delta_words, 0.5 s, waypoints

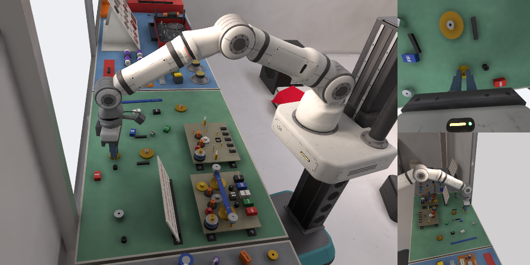R -196 710 738, 1 100 1, 7 0 -100, 10. Base. Camera 730, 7 63 77, 99 -10 0

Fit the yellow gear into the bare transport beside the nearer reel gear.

R right 57 up 50 away 28 cw 4 close 10 B500500500
